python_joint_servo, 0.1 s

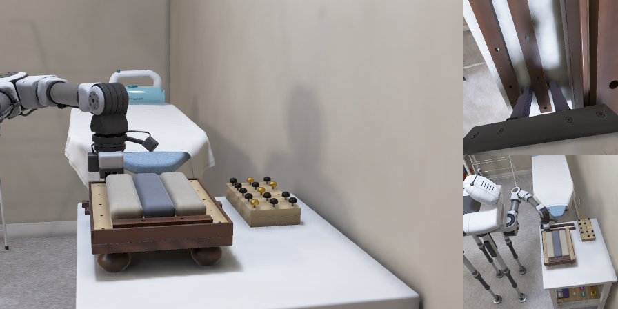R joints -85 97 78 144 76 91 121, 517 60 13, 0 0 -100, 0 -100 0, 35. Torso joints 486. Base. Camera 464 -1185 384, 24 95 -20, 97 -24 2
arm.servo_j([-1.487, 1.700, 1.356, 2.508, 1.325, 1.593, 2.103])
arm.gripper.move(0.035)
torso.move(0.486)
base.move(0.000, 0.000, 0.000)

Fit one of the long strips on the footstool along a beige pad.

arm.servo_j([-1.490, 1.699, 1.355, 2.510, 1.327, 1.591, 2.104])
arm.gripper.move(0.000)
